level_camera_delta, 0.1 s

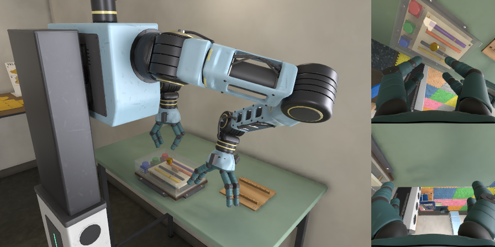R 78 480 682, -29 92 -28, 70 0 -71, 112, tips 19 -78 123, 19 78 124, -19 78 124, -19 -78 124. L -67 399 866, -5 100 -8, 96 3 -27, 42, tips 18 29 131, 19 -29 131, -19 -28 131, -19 28 131. Base. Camera 557, 0 35 94, 100 0 0

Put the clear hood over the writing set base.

R500500500t500500500i500500500m500500500r500500500 L501495499500500500501t500500500i500499500m500499500r500500500 B500500500
